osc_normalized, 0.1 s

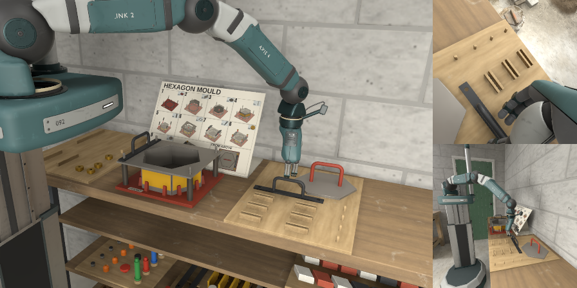R 477 526 111, -7 60 -80, 10 -79 -60, 33, tips 15 23 125, 21 71 125, 4 71 125. Base. Camera 621 -507 553, -33 88 -35, 93 36 3

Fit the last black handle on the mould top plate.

[0.000, 0.001, -0.006, 0.000, 0.000, 0.000, 0.30, 0.000, 0.000, 0.000, 0.000, 0.000, 0.000, 0.000, 0.000, 0.000, 0.000, 0.000, 0.000]
